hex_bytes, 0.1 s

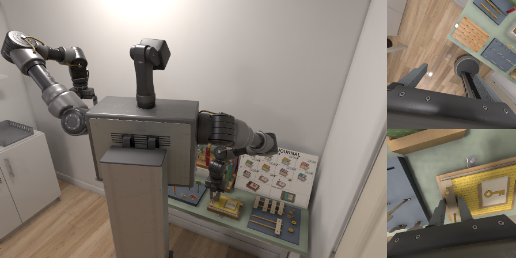R 145 954 1047, 0 100 0, 92 0 -40, 29. L -557 506 1193, 0 100 0, 100 0 -8, 110. Base. Camera 1797, 1 45 89, 100 -3 0

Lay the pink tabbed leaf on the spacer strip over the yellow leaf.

80C801754801800786BC3800800800800800800000800800800
